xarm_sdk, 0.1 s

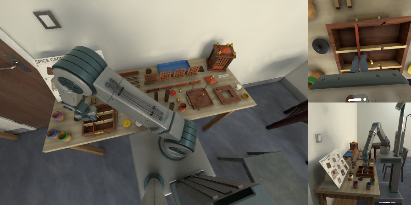R 368 432 36, 1 0 -100, -6 -100 0, 5. Base. Head -17 60. Camera -13 131 733, 48 -14 -87, -29 -96 0
arm.set_servo_cartesian([367.7, 432.4, 36.0, 180.0, -0.3, -3.7])
arm.set_gripper_position(40)
base.move(0.0, 0.0, 0.0)
head.move(-16.6, 60.0)

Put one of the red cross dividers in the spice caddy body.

arm.set_servo_cartesian([367.4, 431.7, 33.8, 179.9, -0.4, -3.7])
arm.set_gripper_position(133)
base.move(-0.1, 0.0, 0.0)
